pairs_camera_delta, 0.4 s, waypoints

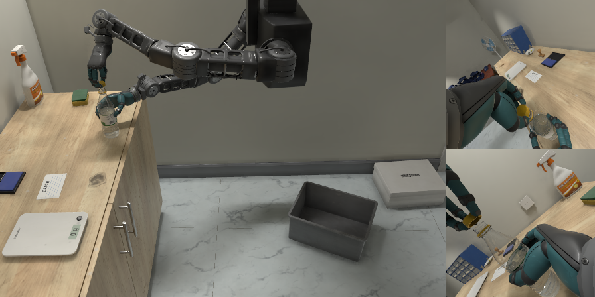R -453 -138 1695, -19 72 -66, -98 -10 18, 54, tips 15 11 125, 21 80 125, 4 81 125, -13 81 121. L -457 -247 1617, 3 80 60, 21 -60 77, 23, tips 16 -28 124, 24 -66 125, 5 -66 125, -10 -43 56. Base. Camera 1804, -3 -80 -61

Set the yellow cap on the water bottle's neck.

R: position x=+0 y=+1 z=+1 rotation rx=+0.1 ry=+0.1 rz=-0.1 grip=-15 thumb thumb_x=+2 thumb_y=+32 thumb_z=-7 index index_x=-1 index_y=-19 index_z=-3 middle middle_x=+0 middle_y=-11 middle_z=-2 ring ring_x=+0 ring_y=-4 ring_z=+0 | L: position x=+1 y=+8 z=+1 grip=-15 thumb thumb_x=+1 thumb_y=-18 thumb_z=-6 index index_x=-2 index_y=+10 index_z=-3 middle middle_x=+1 middle_y=+9 middle_z=-3 ring ring_x=+0 ring_y=+1 ring_z=+1
